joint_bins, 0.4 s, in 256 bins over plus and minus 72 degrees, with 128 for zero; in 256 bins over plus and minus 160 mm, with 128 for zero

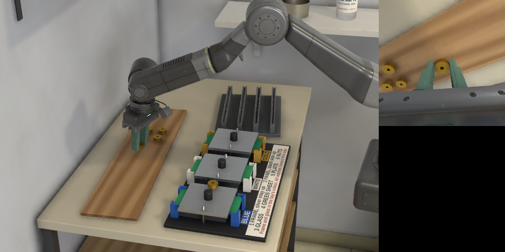R joints -18 67 45 -4 61 30, 775 143 65, 14 -3 -99, 18 98 0, 25. Torso joints 469. Base. Camera 17 1526 948, 35 -81 -47, -92 -39 -2

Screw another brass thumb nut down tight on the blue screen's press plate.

116 115 155 126 116 143 0 128 128 128 128
